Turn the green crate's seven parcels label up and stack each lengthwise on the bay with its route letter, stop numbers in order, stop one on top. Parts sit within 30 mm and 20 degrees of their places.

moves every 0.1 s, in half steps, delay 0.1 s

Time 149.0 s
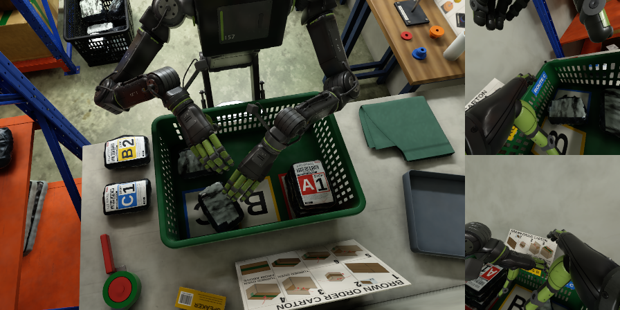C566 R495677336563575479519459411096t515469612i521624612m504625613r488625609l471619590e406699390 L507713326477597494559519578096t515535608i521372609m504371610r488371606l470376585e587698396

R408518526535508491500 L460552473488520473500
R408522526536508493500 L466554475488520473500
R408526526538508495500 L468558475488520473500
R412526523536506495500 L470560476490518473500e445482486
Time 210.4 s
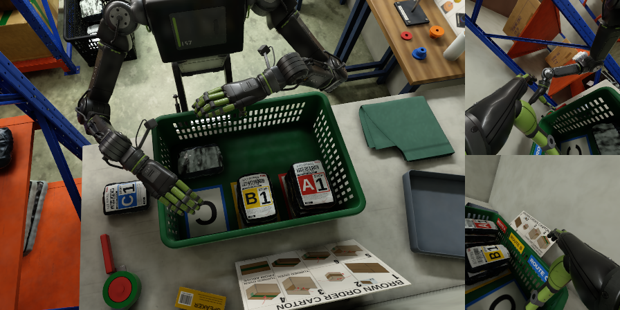C566 R469703314551584483559451437096t515468611i521624611m504625613r488625609l470621588e386714384 L491678359450581471579557523096t515535608i521372609m504372610r487371606l471379588e581701412

R472478520517518491500 L452522500479530486500
R470478523517518493500 L454528498481532486500
R468480523517518493500 L458530497481532486500
R466480521517518493500 L460534499481532486500
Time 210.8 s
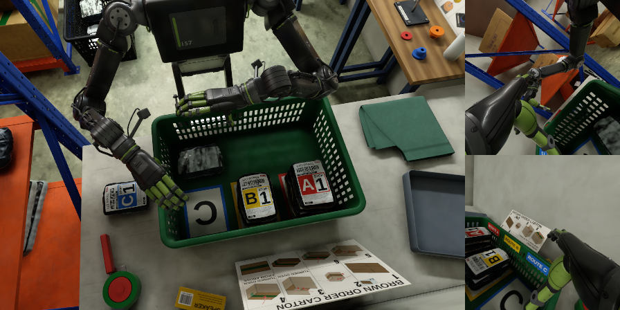C566 R463699318555583486546456423096t515468611i521624611m504625613r488625609l470621588e382714387 L481683358452582470587549494096t515535608i521372609m504372610r487371606l471379588e573702404

R462480523519518492500 L462536499483532487500
R460480525521516492500 L466540499483534487500
R458482524521514492500 L470542498483534487500
R456484524522514494500 L472544500485534487500
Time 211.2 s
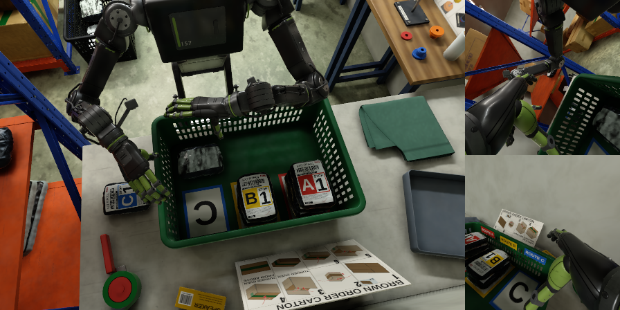C566 R454695323558581491533466412096t515468611i521624611m504625613r488625609l470621588e377713391 L473692357453583471587537466096t515535608i521372609m504372610r487371606l471379588e565702398

R452484526522514494500 L474546500487534485500
R450486528522512494500 L478548500487536485500
R448488528524512494500 L480548498487536487500
R446488529524512494500 L484548497489536487500
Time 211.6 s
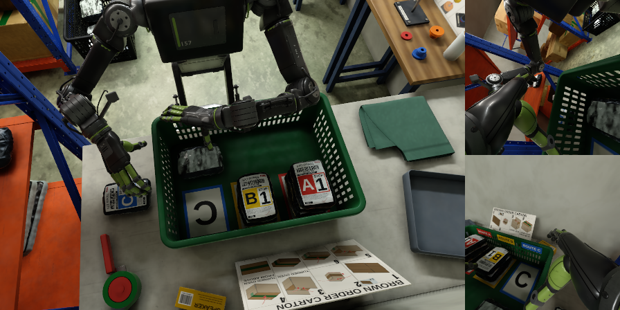C566 R443692328561579498522480404096t515468611i521624611m504625613r488625609l470621588e370710395 L467703357455586475577523441096t515535608i521372609m504372610r487371606l471379588e557702394

R444490529524510494500 L488548499491536485500
R444492529524510494500 L490550501491536485500
R442492529524510494500 L492554501491536485500
R444494529524508494500 L494554500493536485500
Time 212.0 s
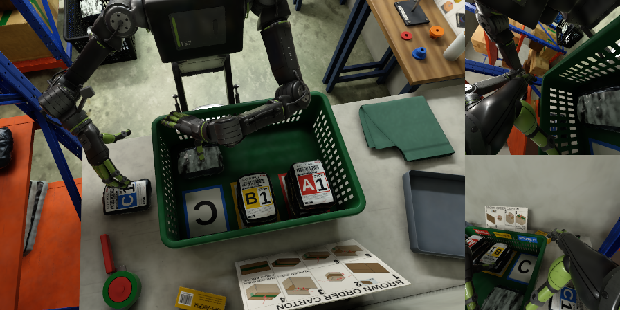C566 R432691333565576505514495401096t515468611i521624611m504625613r488625609l470621588e363706401 L464713356458588480562512423096t515535608i521372609m504372610r487371606l471379588e549700390

R448496528522508494500 L496552500493536485500
R452496526520506494500 L498554500495536484500
R460496523518506497500 L502556502497536484500
R475498516512504497500 L504558506497536484500e467476485
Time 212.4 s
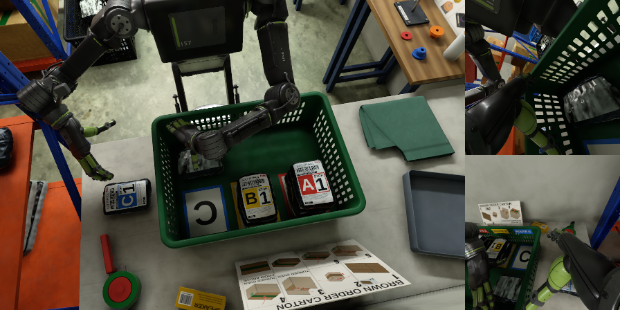C566 R419690340570571514507512401096t515468611i521624611m504625613r488625609l470621588e358704407 L463727356464593488537502407096t515535608i521372609m504372610r487371606l471379588e540698387

R491498509 L505556508497532484500e472466482
L505556512497528486500e475470484
L505552514499522488500e477476488
L505532510500512494500e483486491
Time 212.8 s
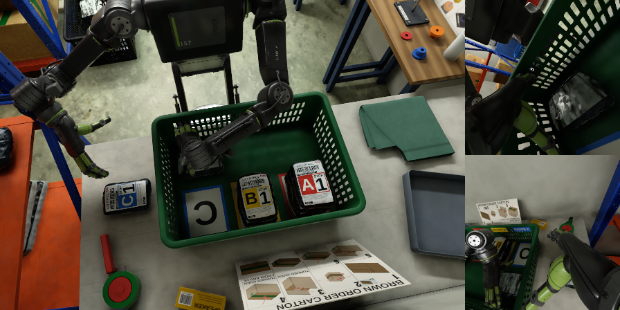C566 R416690341570569516506516401096t515468611i521624611m504625613r488625609l470621588e357704409 L464741358473596493514497401096t515535608i521372609m504372610r487371606l471379588e534693383

L502508504500504498500e492496499
L502498504
hold
hold
hold
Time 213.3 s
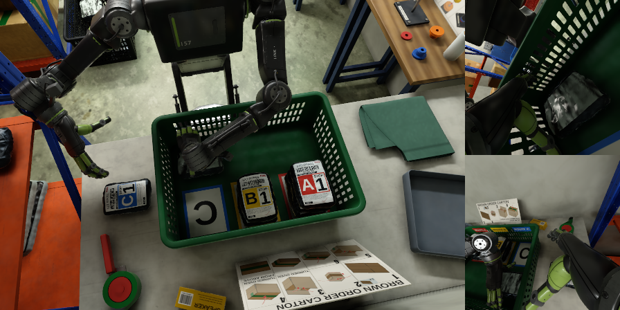C566 R416690341570569516506516401096t515468611i521624611m504625613r488625609l470621588e356704409 L464743358475597494510497401096t515535608i521372609m504372610r487371606l471379588e532691383

R502498504
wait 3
L506516500500496500500e502498500
L510534497498490500500e510500501
L512542497498488500500e508508503
L510540499500490500500
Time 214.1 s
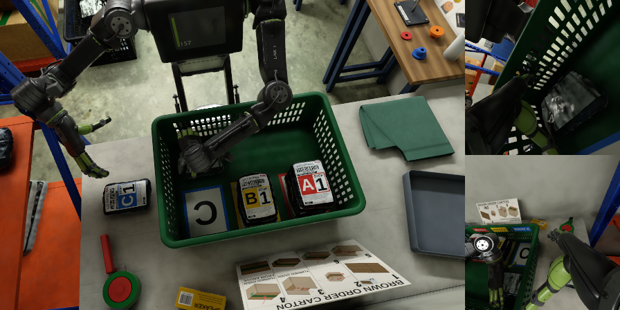C566 R416690341570569516506516401096t515468611i521624611m504625613r488625609l470621588e356704409 L465747358475597493514496401096t515535608i521372609m504372610r487371606l471379588e534692383

L508538499500494500500
L506532500498496500500
L504530502
L504528502500498500500
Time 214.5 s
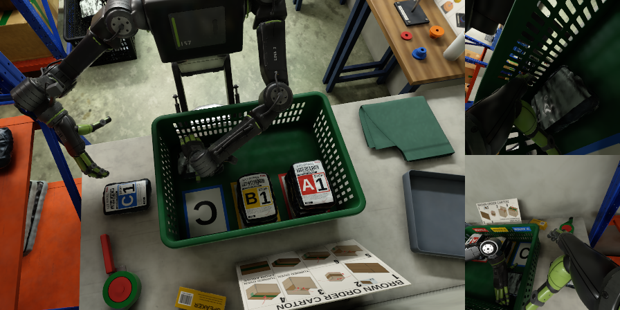C566 R416690341570569516506516401096t515468611i521624611m504625613r488625609l470621588e357704409 L467756357475597492519496402096t515535608i521372609m504372610r487371606l471379588e534695384

L502524504
L502518504
L502510502
L502502502
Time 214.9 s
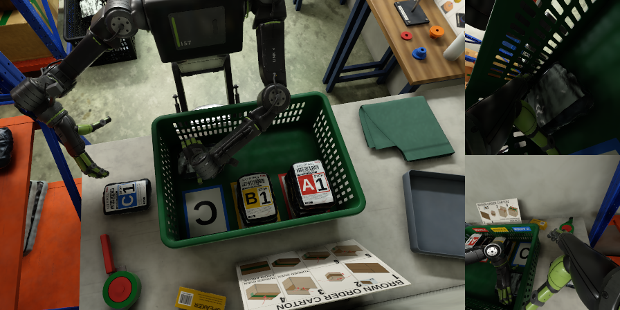C566 R416690341570569516506516401096t515468611i521624611m504625613r488625609l470621588e357704409 L467761357476597492520496402096t515535608i521372609m504372610r487371606l471379588e533698385

hold
hold
Lt500497503i500505504m500504504r500504504l501506506
Lt500494505
Li500505504m500505504r500505504l501505505
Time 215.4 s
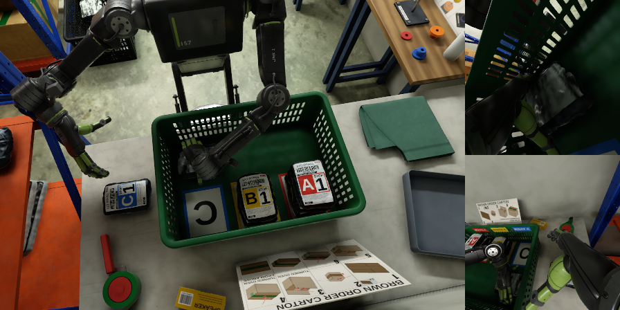C566 R416690341570569516506516401096t515468611i521624611m504625613r488625609l470621588e357704409 L467762357476597491520496402096t515534609i521373610m504373611r488372607l471381590e533698385

Li500505504m500505504r500506504l500505504
Lt500498501i500503502m500505504r500505504l500505504
Lt500498501i500499500m500505504r500505504l500505503
Lt500498501m500505503r500505503l500504503
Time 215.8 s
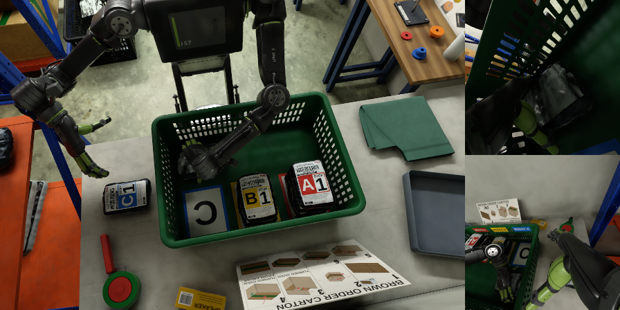C566 R416690341570569516506516401096t515468611i521624611m504625613r488625609l470621588e357704409 L467762357476597491520496402096t515528614i521379614m504380617r488379613l472389598e533698385

Lt500497502i500499499m500505504r500505504l500504503
Lt500496503m500501500r500505503l500504503
Lt500496503m500499499r500505503l500505503
Lt500495502r500503502l500504502
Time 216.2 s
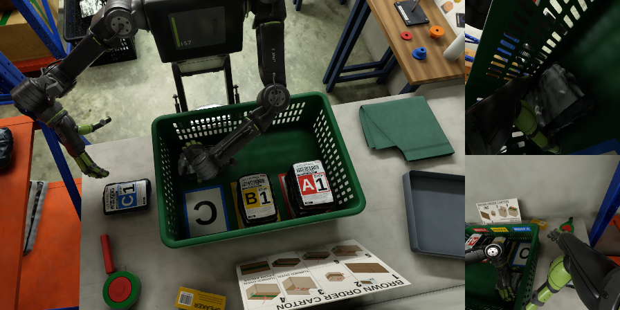C566 R416690341570569516506516401096t515468611i521624611m504625613r488625609l470621588e357704409 L467762357476597491520496402096t515524616i521377613m504383620r488385617l472395602e533698385

Lt500496502r500501500
Lt500496502i500502502m500502501r500499499l500492495
Lt500485505i500508504m500506502l500490493
Lt501472506i500514505m500509502r500503501
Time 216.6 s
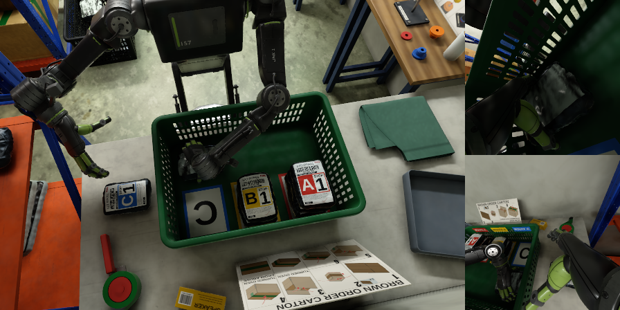C566 R416690341570569516506516401096t515468611i521624611m504625613r488625609l470621588e357704409 L467762357476597491520496402096t515521618i521377613m504383619r487386617l472396602e533698385

Lt501469506i500514505m500509502r500505502
Li500513505m500511502r500506502l499498499
Lt500471505r500506502
hold
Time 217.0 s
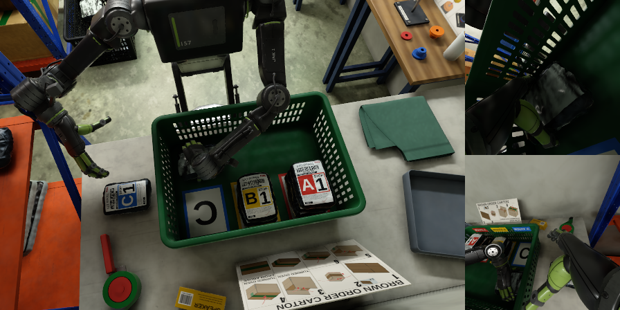C566 R416690341570569516506516401096t515468611i521624611m504625613r488625609l470621588e357704409 L467762357476597491520496402096t515517620i521382615m504384619r487386617l472390599e533698385

Lm500511503
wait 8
Lt499471505r501506502
hold
hold
hold
R510496499503498494500t500495495i500505496m500505496r500505495l499504495 L502484502
R520494494507498487500 L502468502
R525492490509498483500i500504497 L502448500500500502500
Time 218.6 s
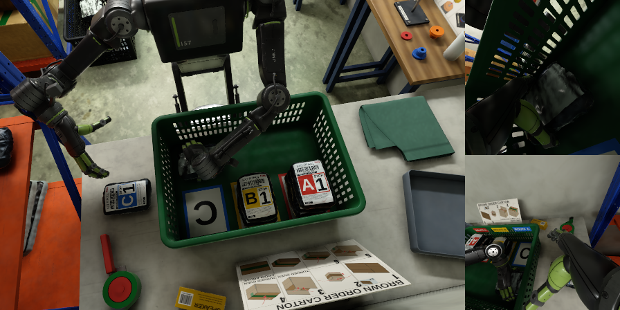C566 R417690341571568517507517402096t515467610i521626610m504627612r488627608l470622587e357704409 L468761357476597492520496402096t515516620i521382615m504384620r488386617l472389598e533698385

R527492490508498481500 L506432498500500506500e519470488
R531494489510496477500 L509422487499496518500
R531494487510498477500 L512420479500494528500
R531494487510498477500 L514422473501494534500
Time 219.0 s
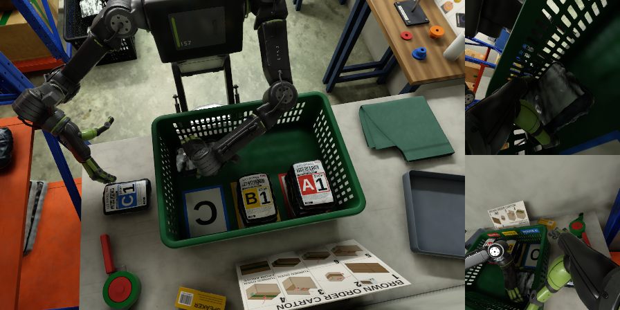C566 R423689338580555523512523403096t515463607i521629607m504630609r488630604l470624585e360707405 L468748355470595491521498402096t515516620i521382615m504384620r488386617l472389598e539693384

R531498487510498477500 L510424473501494538500t498471505i499512505m501511502
R529500488510500477500 L506430473501492538500
R529500490510500477500 L506430473501490538500e522498504
R529500492508502477500 L506432475499490536500e520498504
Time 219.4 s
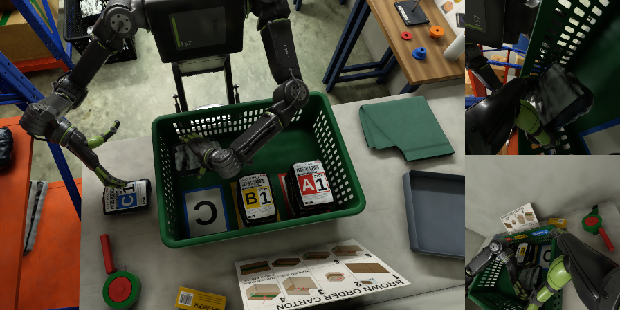C566 R430688335588539528518528406096t515463607i521630607m504630609r488630604l470624585e366711402 L469732349445583490526505404096t515516620i521382615m504384620r488386617l472389598e546693385

R529502492508502477500 L506432475499492536500e514500505
R529504492510502477500 L504434476499492538500
R528504494510502477500 L504434474499490538500
R528504494510504477500 L504434476499490538500
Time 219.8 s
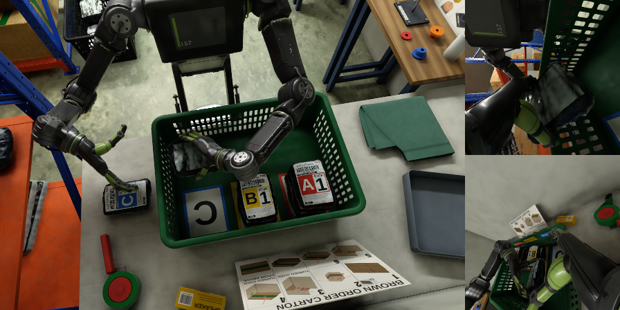C566 R436688333593521529522531408096t515463607i521630607m504630609r488630604l470624585e372716401 L469717343426565485530512405096t515516620i521382615m504384620r488386617l472389598e550693387

R526506494510504477500 L504436478499490536500
R526506496510504477500 L504436478499490536500
R526506498508506477500 L506436477501490538500e496506502
R524506500508506477500 L504436478501490538500
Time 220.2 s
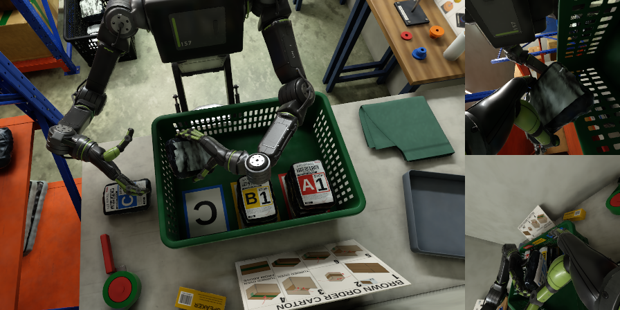C566 R442689331596502528525534410096t515463607i521630607m504630609r488630604l470624585e378722403 L469703337412542479532521408096t515516620i521382615m505384620r488386617l472389598e550696388

R522506500510506477500e537532515 L506438477499490536500
R522506500510506479500 L504440480499490534500
R522506500508508479500 L505444482499490534500t497472505r500507503
R520506502506506481500 L503448484498492530500
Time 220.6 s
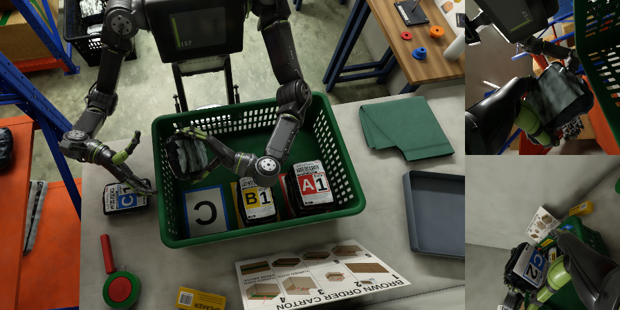C566 R446690330596484523527536411096t515463607i521630607m504630609r488630604l470624585e385729406 L470689331405517472532530410096t515516620i521382615m505384620r488386617l472389598e549698388

R518506503507506483500 L505454484498492528500
R516504503507506485500 L503456488500494526500
R512502503507504487500 L503464490500494522500e490500497
R508500503503502492500 L504478496e496496498
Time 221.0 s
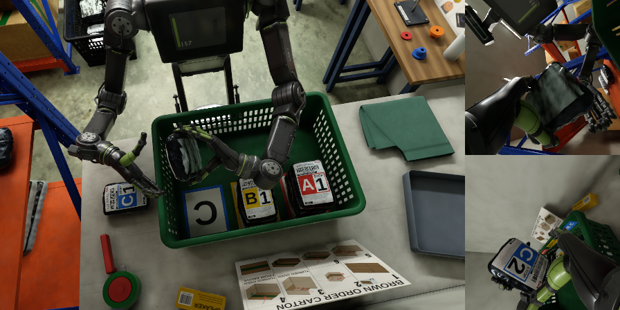C566 R450691329594470517528537412096t515463607i521630607m504630609r488630604l470624585e391734410 L470678327406496467530536412096t515517620i521382616m505384620r488386618l472389598e545700388

hold
L500496504
R500498502 L500496504500500502500
Li500510504r500506502
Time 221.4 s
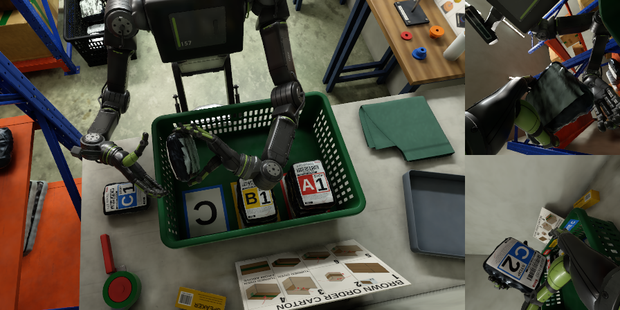C566 R451691329593466515528538412096t515463607i521630607m504630609r488630604l470624585e393734411 L470675325407491465529537412096t515517620i521382616m505385620r488386618l472389598e544700388

R504494504t500501500m500499500r500498503l500499501 L502496504500500500500
R518484505500498504500t500504502i500498501m500498501
R535472505503496508500t500501501i500499500m500499500r500498502
R541468505503496510500t500503502i500498501m500499500
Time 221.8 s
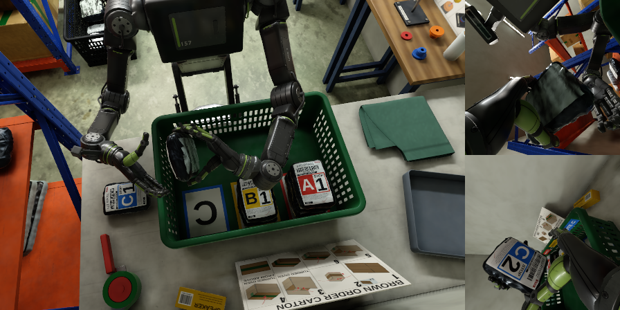C566 R452690329593467516529538412096t515465607i521629607m504629609r488629606l470622587e393734410 L470675326407491465529537412096t515517619i522382616m505385620r488386618l472389598e544700388

R543468507503496510500t500506504i500497502m500498501
R541474507t500509506i500495504m500497502
R539478507500498504500
R535482505500498504500t500497498i500502499m500501500
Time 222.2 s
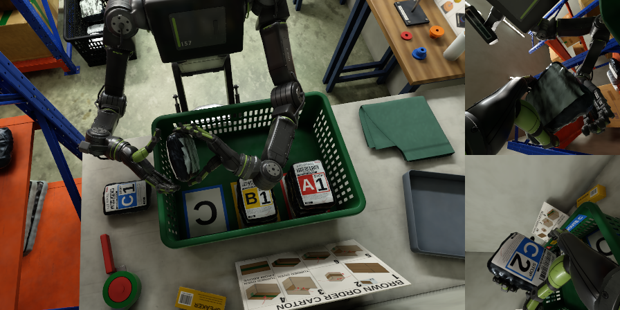C566 R461684330594472518529542414096t515471611i521625610m504627610r488628607l470621588e393731404 L470675325407491465529537412096t515517619i522382616m505385620r488386618l472389598e544700388

R533486505t500493495m500502500
R529488506
R525492506
R514494505
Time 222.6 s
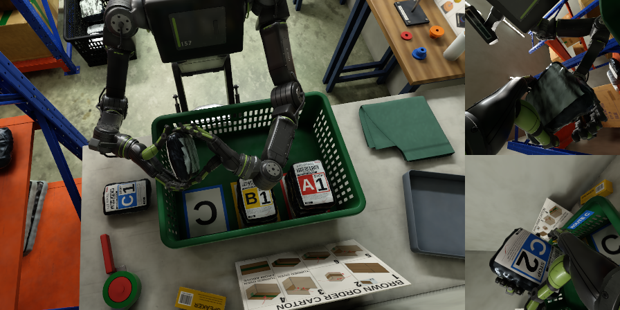C566 R468681331595474519529542414096t515467609i521627609m504628610r488628607l470621588e395730401 L470675325407491465529537412096t515517619i522382616m505385620r488386618l472389598e544700388

hold
hold
hold
Rt500502503i500497503m500494504r500495504l501495505
hold
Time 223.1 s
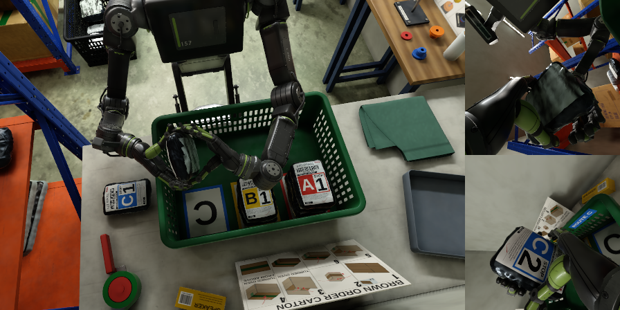C566 R469681331595474519529542414096t515467608i521627609m504628611r488628607l470621588e396730400 L470675326407491465529537412096t515517619i522382616m505385620r488386618l472389598e544700388

Rt500503503i500496504m500495504r500495504l501495505 Lt499471505i499510504m499511503
Rt501503503i500495504m500496504r500496504l500495504
Rt500503502i500495504m500496503r500496504l500495504
Rt500503502i500494504m500495504r500495504l500495504
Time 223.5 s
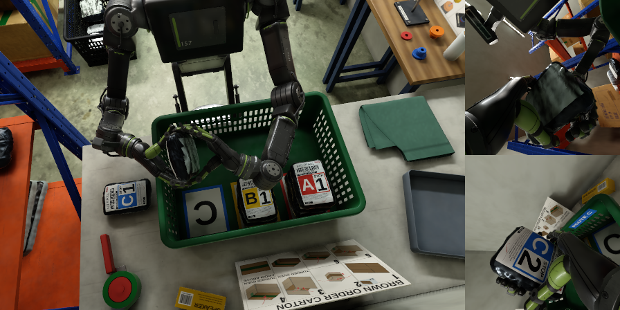C566 R469681331595474519529542414096t515471613i521621614m504621617r488621613l472612596e396730400 L470675326407491465529537412096t516517619i521382616m504385620r488386618l472389598e544700388

Rt500503502i500495504m500495504r500493504l500495504
Ri500500499m500495504r500493504
Rt500503502i500501499m500499500r500497502l500493504
Rt500505503r500500499
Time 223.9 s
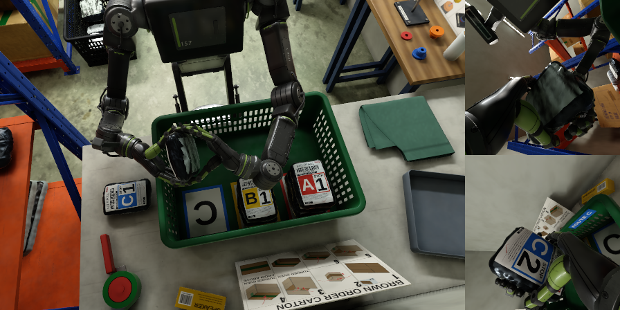C566 R469681331595474519529543414096t515475616i521619616m504616621r488615617l472607601e396730400 L470675326407491465529537412096t516516619i521382615m504385620r488386618l472389598e544700388

Rt500505503r500500499 Lt496472505r501506502
Rt500505503l500499501
Rt500504502
Rt500505503r500501500l501498501
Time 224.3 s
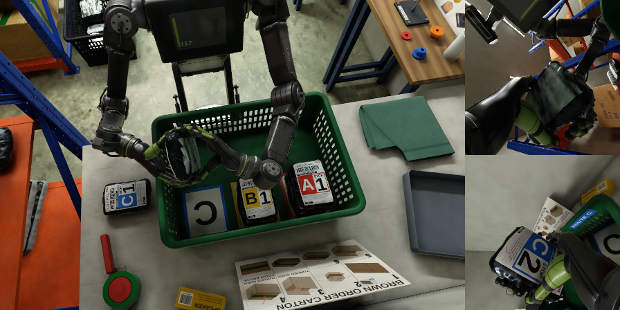C566 R469681331595474519529542414096t515480619i521620615m504617619r488616616l471605602e396730400 L470675326407491465529538412096t516516619i520382615m504385620r488386618l472389598e545700388

Rt500506502i500496502m500497501r500499500l501504497
Rt501519504i500490504m500493501r500497501
Rt501531505i500485506m500489503r500495502l500503498
Rt501533505i499484506m500488503r500494502l500502499 Lt495472505i501510504m501511502
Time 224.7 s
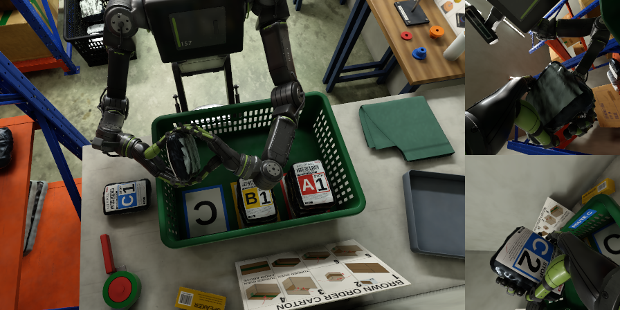C566 R469681331595474519529542414096t515484620i521618616m504617619r488617616l472609599e396730400 L471675326407491465529538412096t516517619i521382615m504385620r488386618l472389598e545700388

Ri499484506
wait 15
L500498504t497486503i500505502m500506501r500503501
Lt499500500i500500501m500500501r500500501
Rt501530505m501487503r500493503 Lt500502499i500498498m500498498r500498499l500498498
Lt500503499i500496497m500496497r500497497l500496497
Lt501509496i500492494m500489491r500482486l499487488
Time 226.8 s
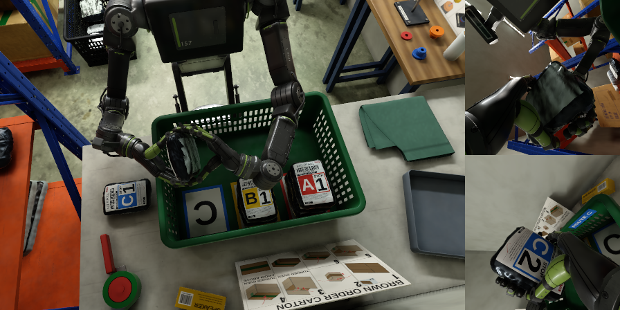C566 R469681331595474519529542414096t515484620i521618617m503617619r487616616l472610598e396731401 L470675326407491465529538412096t516519618i521380614m505383619r488385618l472388597e544700388

Lt500515488i500492493m500490491r500487489l499490490
Lt499512490i500494496m500492493r500491492l499493493
Lt499505495i500498499l499496496
Rt500531505i500486505r501493503 Lt499502498
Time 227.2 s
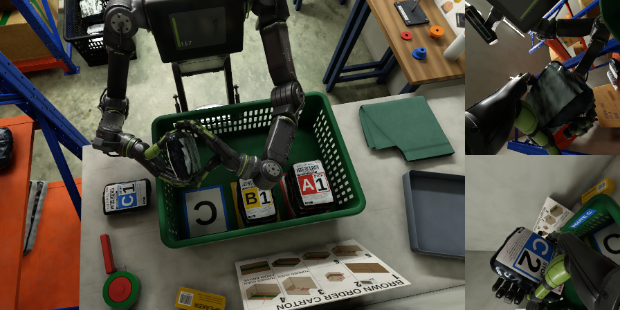C566 R469681331595474519529543414096t515484620i520617617m503616620r487616616l472610598e396731401 L470675326407491465529537412096t516534608i521371608m505372609r488371606l470377586e544700388

Ll500499499
hold
hold
L543492513
Rr501492503 L582490521500496496500
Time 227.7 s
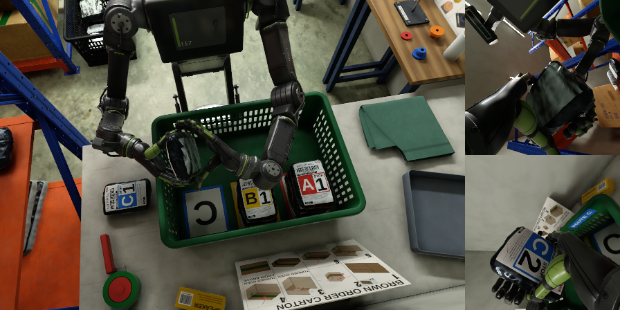C566 R469681331595474519529543414096t515484620i520618617m503616620r487616617l472610598e396730401 L470675326407491465529537412096t515535607i521371608m505371609r488370605l470375584e544700388

L590498523501486484500
L576508522502478474500
L558514517503472468500e572506542
L543514513503470468500e566498541
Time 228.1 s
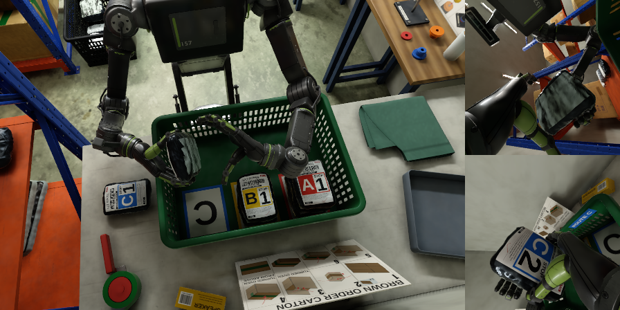C566 R470681331595474519529543414096t515484620i520618617m503616620r487616617l472610598e396730401 L486675329409499458538535415096t515535607i521371608m505371609r488370605l470376584e560703396

L531514509506468469500
L525514508508466473500
L521512506510466477500
L517510507510464479500
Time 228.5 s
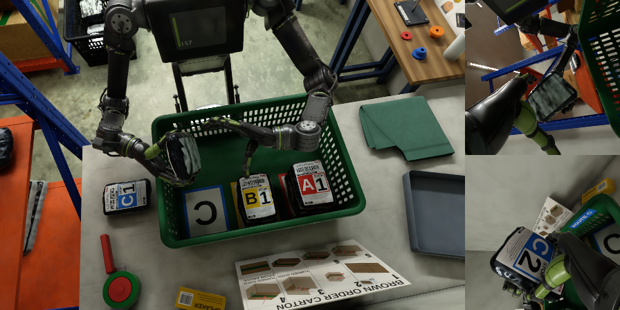C566 R469681331595474519529543414096t515484620i520617617m503616620r487616617l472610598e396730401 L496680330426523436568525431096t515536607i521371608m505371609r488370605l470376584e574701405

L510512505513462483500
L508512503515462487500e542466525
R498496502 L506512502516462495500e536464519
R494498500 L506514502514464501500
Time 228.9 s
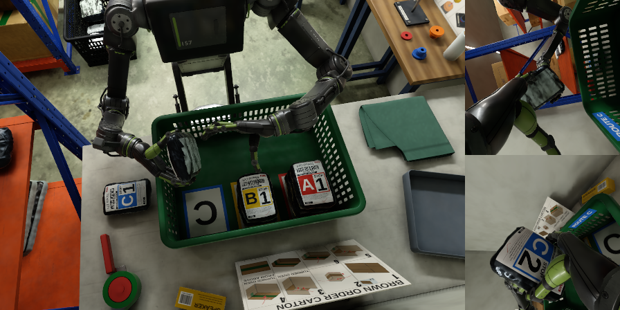C566 R470681331595474519529543414096t515484620i520617617m503616620r487616617l472610598e396730401 L500684330451538422587520456096t515536607i521371608m505371609r488370605l470376584e584695411

R476498498 L508514501515466507500
R458494499502498502500 L510514501515470511500
R447468518508492505500 L510514501517474515500
R447438538517486511500 L512512499518476519500
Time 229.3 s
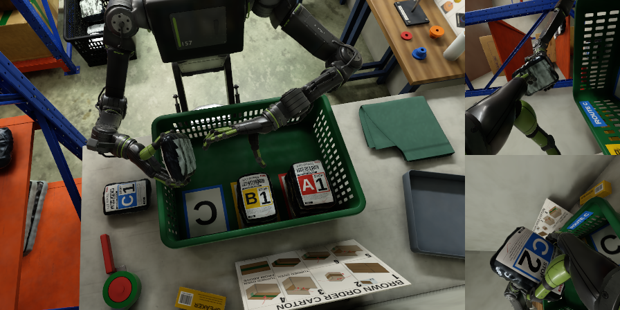C566 R465681330595474519529543415096t515484620i520617617m503616620r487616617l472610598e393730401 L502688329470546416594528482096t515536607i521371608m505371609r488370605l470376584e589690415

R456412556524482518500 L516512501518476525500
R475402564528482524500e445418438 L520514502518476527500
R497404566530486528500t499530505i501487505r501491503e460408431 L522512502520476528500
R519416563533490529500 L526512504521476532500
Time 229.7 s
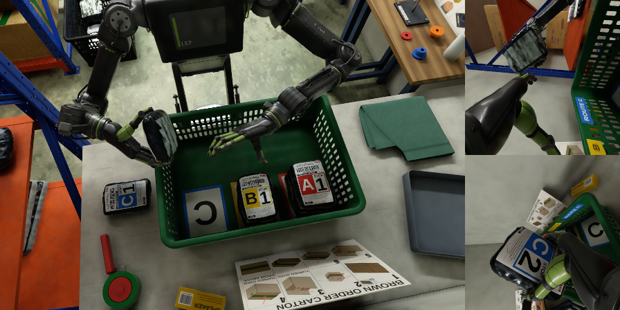C566 R456665341595482527532561427096t515484620i520618617m503616620r487616617l472610598e380716392 L506691329477553418590544503096t515536607i521371608m505371609r488370605l470376584e591693419

R538432553533496529500 L527510508521476532500
R552448544531500532500 L529508512521476532500
R565470533527504532500 L531506513521476532500
R576490522525508534500 L533506515523476532500
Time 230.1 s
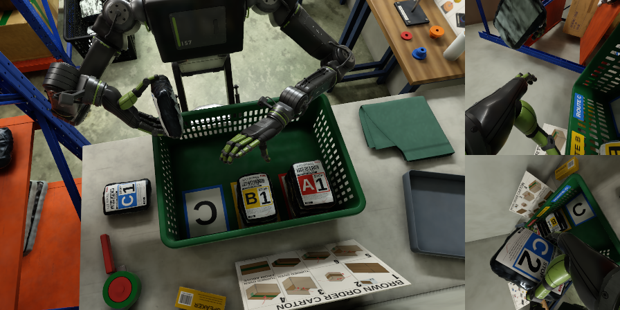C566 R461653351596495528520580444096t514484620i521618617m504616620r487616617l472610598e378695377 L511694329478559422576560524096t515536607i521371608m505371609r488370605l470376584e589703426

R583512507523512534500 L534502517523476530500
R586532495519514537500 L536500521523478530500
R585556483515516537500 L536498525525478530500
R578574474509516537500e558470473 L538498525526478528500
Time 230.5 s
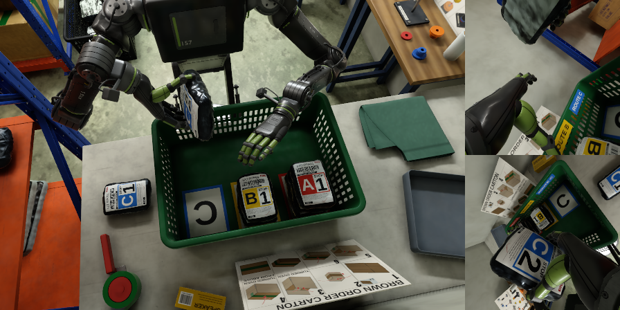C566 R478654354596517523494591459096t514484620i521618617m504616620r487616617l472610598e390680365 L518695333476566429554570546096t515536607i521371608m505371609r488370605l470376584e586711433

R565590467507516536500e549480482 L540496527526480528500
R551596460503516534500 L542494529526482528500
R537604457501516532500 L543492531528482528500
R525608458499514532500 L543494533530482528500
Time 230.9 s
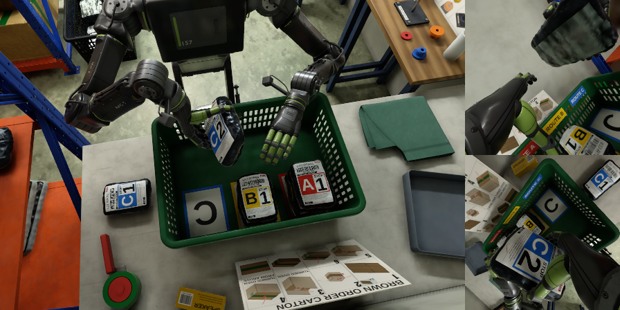C566 R496676346589544513461587469096t515484620i521617617m504616620r488616617l472610598e403676360 L528695339469574440526568569096t515536607i521371608m505371609r488370605l470376584e587713440

R511610457497514532500 L543492535530482528500
R500612456497512532500 L547492534530484526500
R488614457495510533500 L547490534532484525500
R476610458495510535500e520516500 L547490536532486525500e522472524
